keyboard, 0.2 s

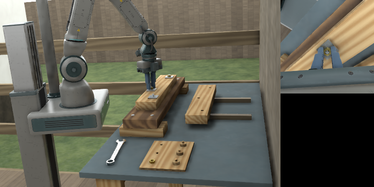R 15 419 1634, -1 100 0, 79 1 61, 17. Base. Camera 553, -2 27 96, 100 8 0

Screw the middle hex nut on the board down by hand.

> e23 x4
